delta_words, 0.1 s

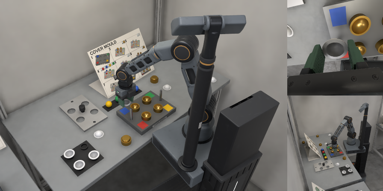R -87 951 1061, -1 100 0, 73 1 69, 50. Base. Camera 1967, 0 65 76, 100 -1 0

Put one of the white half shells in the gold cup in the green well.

R right 41 up 6 away 42 tipaway 0 close 4 B500500500
